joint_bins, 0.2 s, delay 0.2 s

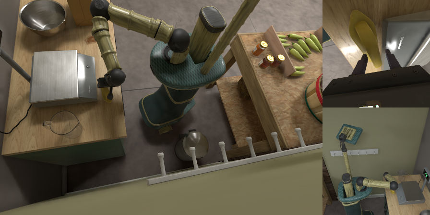R joints 38 79 70 132 68 -92 11, 473 -7 72, 30 -38 -87, 94 -2 33, 52. Torso joints 829. Camera 478 523 1004, -27 -29 -92, -92 37 15

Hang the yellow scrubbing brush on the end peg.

128 128 128 128 128 128 128 90 128
